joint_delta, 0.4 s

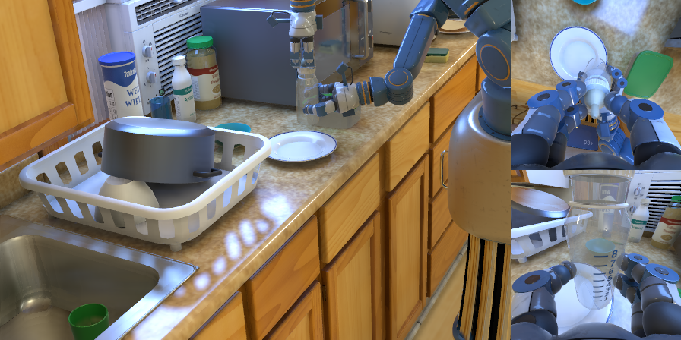R joints 32 79 35 117 -29 -62 34, 552 16 109, 87 46 -14, 47 -88 0, 48, tips 0 -36 116, 16 34 117, -15 34 117. L joints -32 52 -22 72 -2 64 125, 559 22 231, 0 0 -100, 31 -95 0, 20, tips 0 21 115, 19 -20 118, -17 -23 118. Torso joints 341. Camera -271 1563 771, 49 -76 -43, -86 -51 -8

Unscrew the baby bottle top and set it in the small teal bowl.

R500501500498500501501485t500524490i501480492m500480492 L513505500458491512470485t500496498i497505498m502507497
